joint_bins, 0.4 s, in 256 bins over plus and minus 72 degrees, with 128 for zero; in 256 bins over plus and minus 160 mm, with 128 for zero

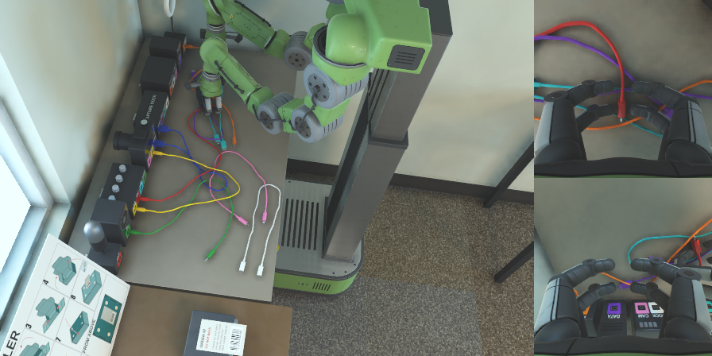R joints 11 -13 41 87 115 154 13, 443 -269 74, 1 0 -100, 0 100 0, 18, tips 19 -17 131, 18 17 130, -18 17 131, -18 -18 130. L joints -43 9 32 58 134 118 -58, 447 -111 6, 9 5 -99, 49 -87 0, 20, tips 18 18 131, 18 -18 131, -18 -18 130, -18 18 131. Torso joints 695. Base. Camera 206 1058 1337, 0 -57 -82, -99 -11 8

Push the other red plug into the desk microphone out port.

128 128 128 128 128 128 128 37 128 128 128 128 128 128 128 128 128 128 128 128 129 121 130 133 128 129 126 41 128 128 128 128 128 128 128 128 128 128 128 128 128 128 128 128
